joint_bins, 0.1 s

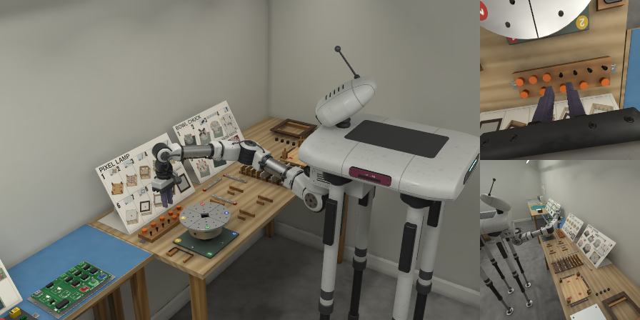R joints 12 101 -83 72 -81 100 -122, 793 249 977, -1 0 -100, -5 100 0, 21. Torso joints 581. Base. Camera -488 1559 2063, 51 -73 -45, -82 -57 -2

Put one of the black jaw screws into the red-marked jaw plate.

128 126 127 129 127 126 128 50 128 128 128 128
